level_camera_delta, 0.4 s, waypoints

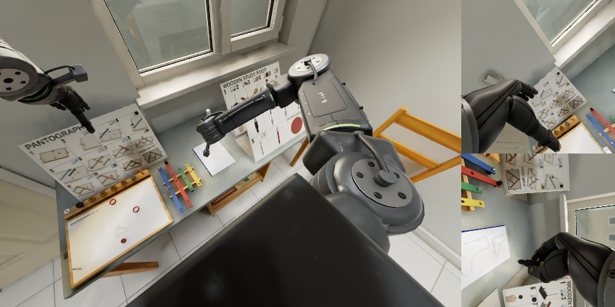R -83 496 448, 34 81 47, -83 3 56, 7, tips 15 29 104, 18 50 105, 4 47 104, -8 28 87, -14 28 74. L -361 268 295, 0 100 0, 59 0 -81, 81, tips 13 10 103, 18 -89 104, 3 -90 105, -11 -90 102, -24 -88 86. Base. Head -36 55. Camera 710, 0 82 57, 100 0 0

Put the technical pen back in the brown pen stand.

R515362504500495500493t498510497i499494498m500498499r500498498l501500499 L500500500
